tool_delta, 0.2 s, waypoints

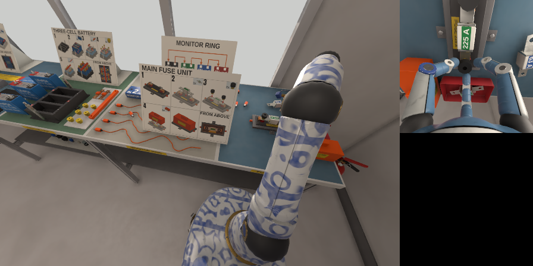R 420 474 465, 1 100 -1, 62 0 78, 33, tips 0 -24 147, 21 12 146, -21 12 147. Base. Camera 541, 0 79 61, 100 0 0

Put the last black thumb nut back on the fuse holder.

R500499500499500442501t500501500i501500500m500500500 B500500500
